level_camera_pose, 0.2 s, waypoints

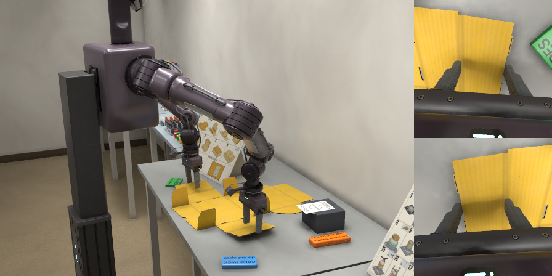R 129 774 1633, -2 100 4, -45 -5 89, 70. L -90 774 2070, 3 100 -5, -44 5 89, 71. Base. Camera 813, -1 27 96, 100 4 0
R532693658498600504455495589070 L478693768503600495456505589071 B500500500

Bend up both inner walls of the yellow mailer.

R531690660497600505455494589070 L479690766503600495456506589070
